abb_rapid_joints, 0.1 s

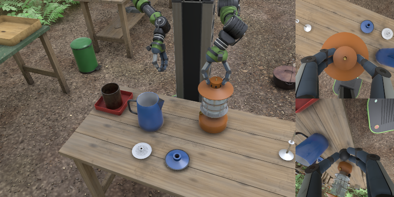R joints -50 -34 111 -62 -51 -78, 321 -81 174, 37 21 -91, -91 29 -30, 18, tips 0 -20 144, 12 14 146, -12 15 146. L joints 12 -9 114 39 -82 84, 502 242 277, 41 11 -90, 23 -97 -1, 47, tips 0 34 145, 12 -29 146, -12 -31 146. Torso joints 821. Base. Camera 1416 343 1002, -67 -33 -66, -35 93 -11
T_ROB_R: MoveAbsJ [-50.3,-33.8,110.6,-61.8,-50.8,-77.6], vmax, fine, tool0;
T_ROB_R: g_MoveTo 17.8;
T_ROB_R: Set_thumb [0.0,-20.4,144.4];
T_ROB_R: Set_index [11.5,13.8,146.1];
T_ROB_R: Set_middle [-11.5,15.3,145.6];
T_ROB_L: MoveAbsJ [11.8,-8.9,114.2,39.3,-81.8,84.3], vmax, fine, tool0;
T_ROB_L: g_MoveTo 46.9;
T_ROB_L: Set_thumb [0.0,34.2,144.7];
T_ROB_L: Set_index [11.5,-29.0,146.3];
T_ROB_L: Set_middle [-11.5,-30.8,146.4];
Set_torso [821.0];
Set_base [0.0,0.0,0.0];

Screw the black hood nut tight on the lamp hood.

T_ROB_R: g_MoveTo 2.9;
T_ROB_R: Set_thumb [0.0,-4.8,139.0];
T_ROB_R: Set_index [11.5,4.6,142.9];
T_ROB_R: Set_middle [-11.5,-1.5,138.0];
T_ROB_L: MoveAbsJ [11.8,-9.4,115.9,39.2,-82.7,85.1], vmax, fine, tool0;
T_ROB_L: g_MoveTo 51.5;
T_ROB_L: Set_thumb [0.0,37.1,144.7];
T_ROB_L: Set_index [11.5,-32.0,146.3];
T_ROB_L: Set_middle [-11.5,-33.8,146.4];
